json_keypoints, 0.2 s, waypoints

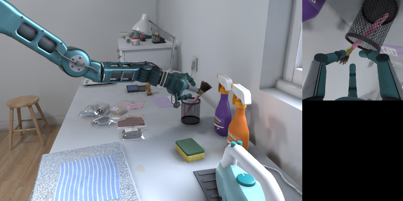R 728 -313 136, 86 -23 -45, 26 97 0, 40, tips 0 -29 152, 24 14 152, -24 14 152. Camera -171 -767 453, 75 57 -34, 59 -81 -4
{"arm": {"points": [625.0, -285.3, 190.5, 720.5, -342.2, 136.3, 736.1, -284.3, 136.2], "thumb": [0.0, -29.0, 152.4], "index": [24.1, 13.9, 151.8], "middle": [-24.4, 14.1, 151.8]}}

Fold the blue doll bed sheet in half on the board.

{"arm": {"points": [624.9, -284.4, 196.4, 719.6, -344.5, 142.2, 736.9, -280.2, 142.1], "thumb": [0.0, -31.7, 152.7], "index": [28.2, 15.8, 152.3], "middle": [-28.0, 16.2, 152.4]}}
